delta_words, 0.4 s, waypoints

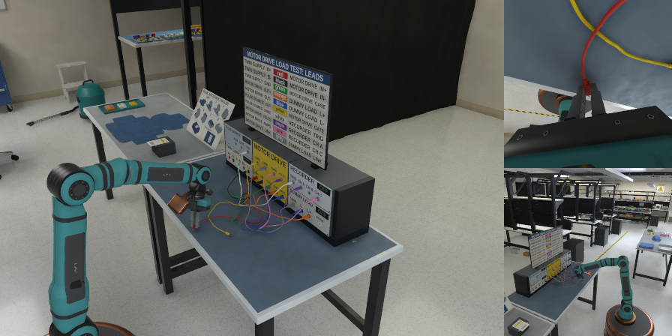R -266 1048 1522, -11 95 -29, 94 0 -34, 11. Camera 1070, -1 46 89, 100 2 0

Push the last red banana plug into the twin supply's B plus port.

R right 19 up 5 near 11 ccw 19 close 11
